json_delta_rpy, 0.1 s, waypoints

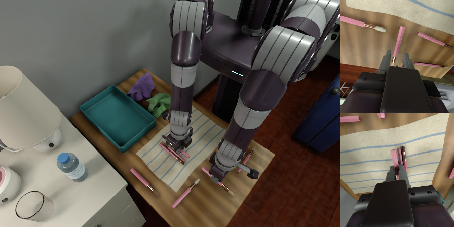R 411 31 45, -1 -1 -100, 100 0 -1, 13. L 400 213 57, -1 -1 -100, -100 -2 1, 35. Base. Camera 706 275 790, -43 -42 -80, -68 73 -2

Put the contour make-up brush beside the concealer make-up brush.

{"right": {"position": {"x": 0.0, "y": 0.0, "z": -8.0}, "grip": 0.12}, "left": {"position": {"x": 0.0, "y": 0.0, "z": -15.0}, "rotation": {"roll": 0.0, "pitch": 0.0, "yaw": -0.1}, "grip": 0.34}, "base": {"forward": 0.8, "left": 0.2, "turn_left": 0.0}}
